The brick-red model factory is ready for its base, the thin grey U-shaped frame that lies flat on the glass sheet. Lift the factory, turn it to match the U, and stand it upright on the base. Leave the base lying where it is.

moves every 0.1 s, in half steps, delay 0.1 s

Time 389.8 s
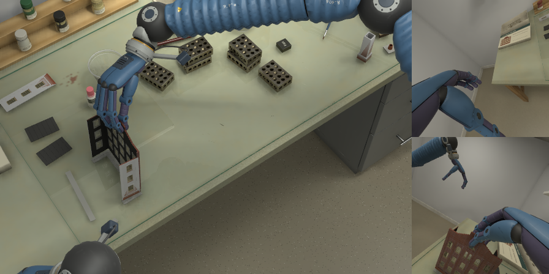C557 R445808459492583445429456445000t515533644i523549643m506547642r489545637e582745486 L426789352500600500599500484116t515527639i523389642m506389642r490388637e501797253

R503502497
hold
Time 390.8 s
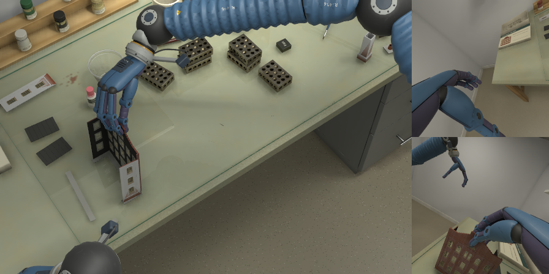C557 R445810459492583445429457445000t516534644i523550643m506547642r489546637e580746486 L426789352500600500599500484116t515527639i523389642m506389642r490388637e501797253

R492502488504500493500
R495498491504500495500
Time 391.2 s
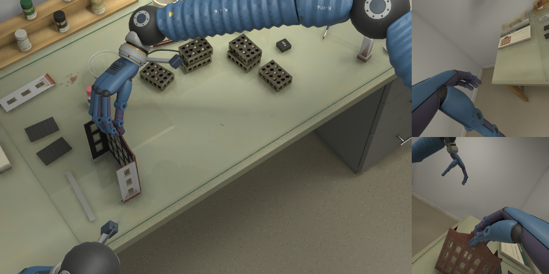C557 R442810457496585448427462443000t516534644i523550643m506547642r489546637e577744482 L426789352500600500599500484116t515527639i523389642m506389642r490388637e501797253

hold
hold
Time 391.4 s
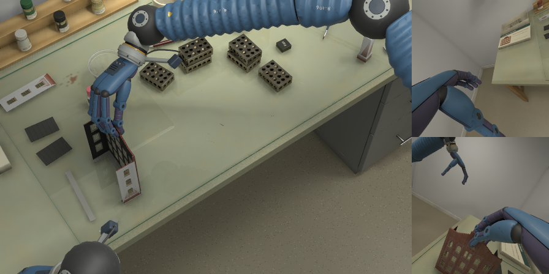C557 R442810457497585448426463443000t516534644i523550643m506547642r489546637e577744482 L426789352500600500599500484116t515527639i523389642m506389642r490388637e501797253

R503498497t501509499i499494497m500497498r500498499
R503500497t500503500i500498499m500499499r500499500
Rt500499500i500501500m500501500r500501500
hold
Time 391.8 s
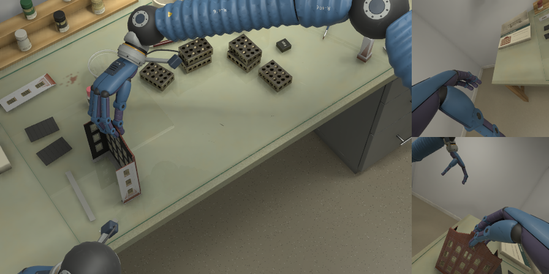C557 R442810457497585448426463443002t516533644i523551643m506548642r489546638e577744482 L426789352500600500599500484116t515527639i523389642m506389642r490388637e501797253

Ri500501500m500501500r500501500
Rt500499500m500501500r500501500
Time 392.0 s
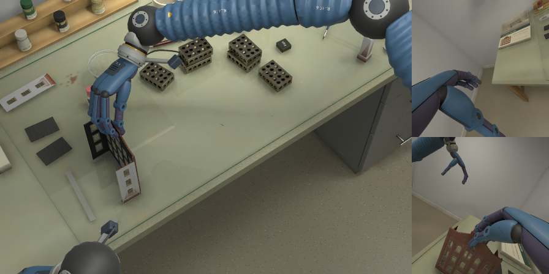C557 R442810457497585448426463443004t516532644i523552643m506549642r489547638e577744482 L426789352500600500599500484116t515527639i523389642m506389642r490388637e501797253

Rt500497501i499503500m500503500r500503500
R503494497t499492501i500508499m500508500r500509500
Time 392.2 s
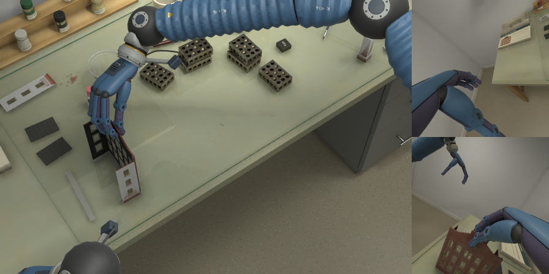C557 R442811457497585448426463443005t516531644i523552643m506550642r489547638e577744482 L426789352500600500599500484116t515527639i523389642m506389642r490388637e501797253

Rt499489500i500509499m500511500r500514500
R503490497t499488500i500509499m500512500r500514500
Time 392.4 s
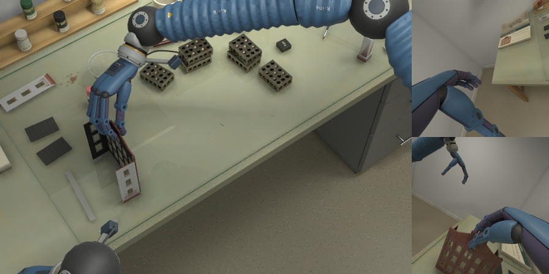C557 R442811457497585448426463443015t515526645i523557643m506555642r489553638e577744482 L426789352500600500599500484116t515527639i523389642m506389642r490388637e501797253

R503478497t500489500i500509500m500511500r500512500
R503464497t500489499i500510500m500510500r500511500
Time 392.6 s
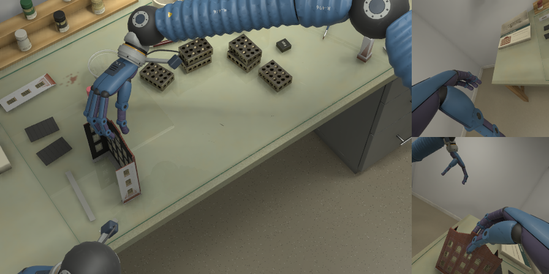C557 R442810457497585448426463443029t515519645i523563642m506563642r489563638e577744482 L426789352500600500599500484116t515527639i523389642m506389642r490388637e501797253

R507442501t500489499i500510500m500510500r500511500
R512426505t500489499i500510500m500511500r500511500
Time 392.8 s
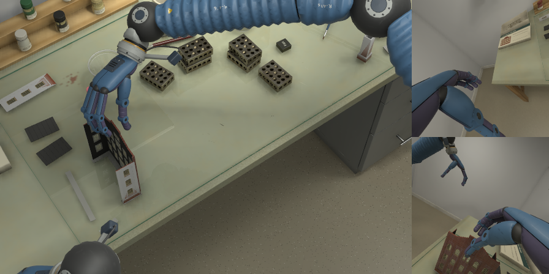C557 R442806457497585448426463443043t515512644i523570642m506569642r489570638e577742482 L426789352500600500599500484116t515527639i523389642m506389642r490388637e501797253

R518420510t500489499i500510500m500511500r500511500
R524426515t500489498i500511500m500511500r500510500
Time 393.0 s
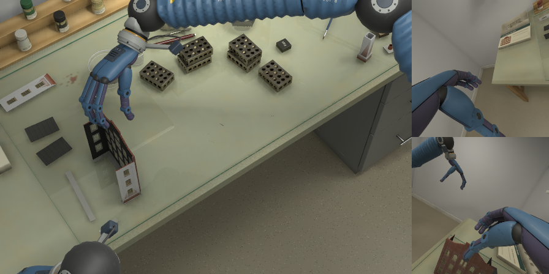C557 R444798458497585448426463443057t515505644i523576642m506577642r489577638e579739481 L426789352500600500599500484116t515527639i523389642m506389642r490388637e501797253

R527444517t500489498i500511500m500510500r500510500
R524464515t500489500i500511500m500510500r500510500e508502506
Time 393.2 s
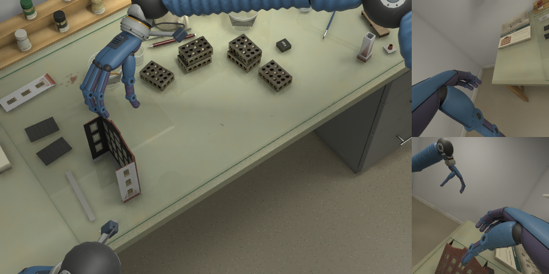C557 R446791460497585448426463443071t515498643i523584642m506584642r489584638e582735481 L426789352500600500599500484116t515527639i523389642m506389642r490388637e501797253

R516480508t500491500i500510500m500510500r500510500
Rt500493499
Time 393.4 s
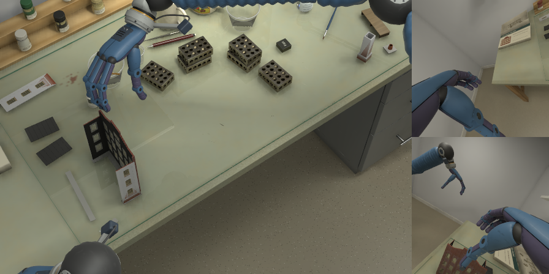C557 R448788462497585448426463443085t515491643i523591642m506590642r489591638e584734482 L426789352500600500599500484116t515527639i523389642m506389642r490388637e501797253

hold
hold
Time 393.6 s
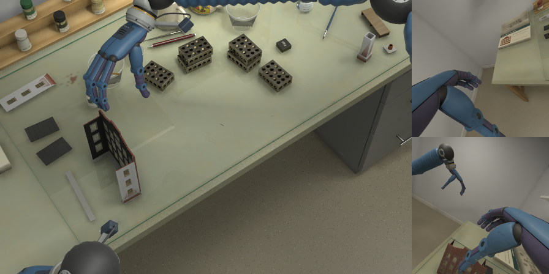C557 R449788462497585448426463443093t515487642i523595642m506595642r489595638e585734483 L426789352500600500599500484116t515527639i523389642m506389642r490388637e501797253

hold
hold
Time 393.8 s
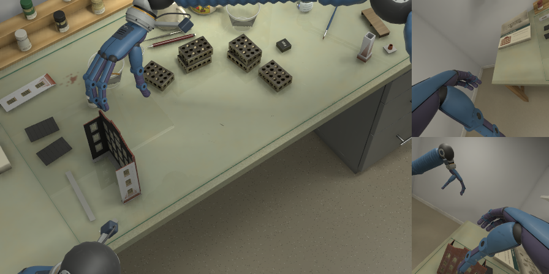C557 R449788462497585448426463443095t515486641i523595642m506595642r489596638e585734483 L426789352500600500599500484116t515527639i523389642m506389642r490388637e501797253

hold
hold
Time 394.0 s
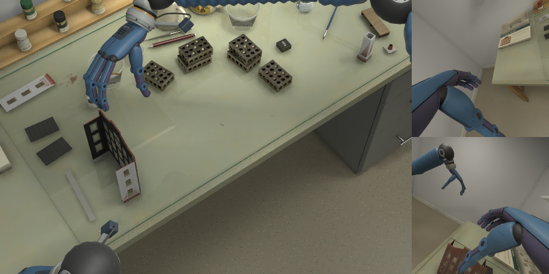C557 R449788462497585448426463443095t515486641i523595642m506595642r489596638e585734483 L426789352500600500599500484116t515527639i523389642m506389642r490388637e501797253

hold
hold
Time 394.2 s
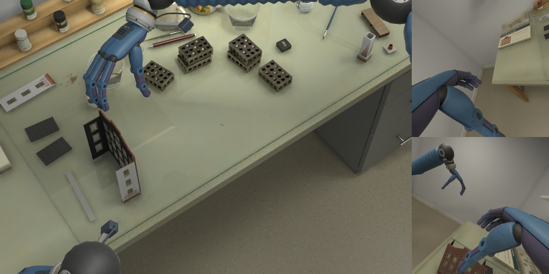C557 R449788462497585448426463443095t515486641i523595642m506595642r489596638e585734483 L426789352500600500599500484116t515527639i523389642m506389642r490388637e501797253

done
